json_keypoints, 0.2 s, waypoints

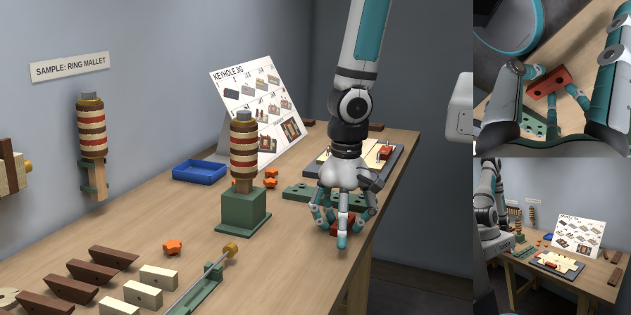R 339 202 857, 0 0 -100, 100 -6 0, 48, tips 0 -32 146, 111 -36 131, 19 26 146, -19 26 146, -112 -36 130. Base. Camera 129 1112 1309, 42 -85 -32, -90 -44 -1
{"arm": {"points": [338.8, 201.8, 977.4, 304.7, 203.7, 857.5, 372.8, 199.6, 857.4], "thumb": [0.0, -31.8, 146.4], "index": [111.0, -36.1, 130.9], "middle": [19.2, 26.1, 146.4], "ring": [-19.1, 26.0, 146.4], "little": [-111.9, -36.2, 129.9]}, "base": [0.0, 0.0, 0.000]}

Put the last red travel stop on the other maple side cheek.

{"arm": {"points": [339.0, 202.2, 976.5, 306.9, 204.0, 856.5, 371.0, 200.2, 856.5], "thumb": [0.0, -28.8, 146.4], "index": [112.5, -37.1, 129.3], "middle": [17.2, 23.6, 146.4], "ring": [-17.1, 23.5, 146.4], "little": [-111.4, -35.9, 130.2]}, "base": [0.0, -0.1, 0.000]}
